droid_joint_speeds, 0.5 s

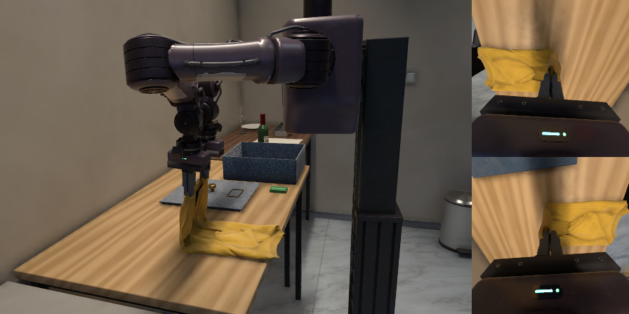R joints 95 22 -109 111 -71 -7 92, 409 -44 967, 9 2 -100, -99 7 -9, 3. L joints 93 32 -107 115 -73 -10 78, 409 91 964, 9 -2 -100, 99 -6 9, 3. Torso joints 819. Base. Camera 34 984 1333, 24 -93 -27, -97 -24 -4

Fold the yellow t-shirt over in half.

[-0.01, -0.01, -0.01, -0.08, 0.02, 0.03, -0.07, 0.99, -0.01, -0.02, -0.01, -0.08, 0.02, 0.03, -0.06, 0.99, 0.000, -0.207, 0.000, 0.006]
